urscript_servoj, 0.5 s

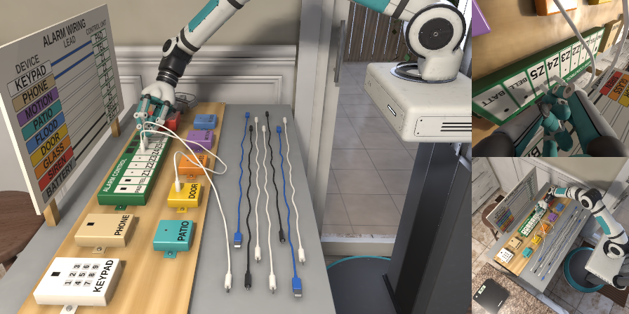R joints 16 59 73 55 54 -76, 764 -32 918, 31 60 -74, 83 21 52, 15, tips 0 32 88, 5 -3 142, -1 -7 126, -6 5 142, 17 5 105. Torso joints 734. Base. Camera 472 915 1377, 4 -87 -49, -100 -4 -1
servoj([0.2834, 1.0334, 1.2713, 0.9595, 0.9358, -1.3214])
rq_move(231)
set_thumb([0.000, 0.032, 0.088])
set_index([0.005, -0.003, 0.142])
set_middle([-0.001, -0.007, 0.126])
set_ring([-0.006, 0.005, 0.142])
set_little([0.017, 0.005, 0.105])
set_torso([0.734])
set_base([0.000, 0.000, 0.0000])

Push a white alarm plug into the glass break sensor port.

servoj([0.2832, 1.0332, 1.2697, 0.9591, 0.9371, -1.3199])
rq_move(216)
set_thumb([0.000, 0.028, 0.100])
set_index([0.014, -0.005, 0.145])
set_middle([-0.010, -0.014, 0.112])
set_ring([-0.009, 0.011, 0.145])
set_little([0.020, 0.007, 0.094])
set_base([0.000, 0.000, -0.0001])
